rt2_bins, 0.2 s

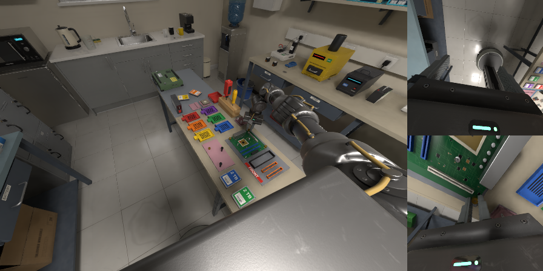R 572 -550 38, 0 0 -100, 65 76 0, 15. L 477 416 438, 0 0 -100, 0 -100 0, 110. Base. Camera 121 -30 704, 59 -25 -77, -39 -92 0

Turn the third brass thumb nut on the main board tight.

0 128 128 128 128 128 45 233 128 128 128 128 128 128 0 128 128 128
